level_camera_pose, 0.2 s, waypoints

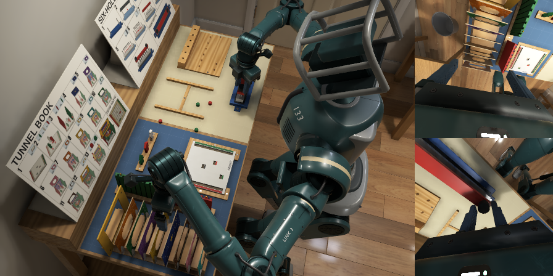R 171 1166 971, 0 100 -1, 62 -1 -79, 33. L -54 984 425, 1 100 0, 26 0 97, 110. Base. Camera 2067, 3 84 54, 100 -4 0
R543792493500600499562499421033 L486746356501600500526500597110 B500500500

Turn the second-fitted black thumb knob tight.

R543792493500600500593500464033
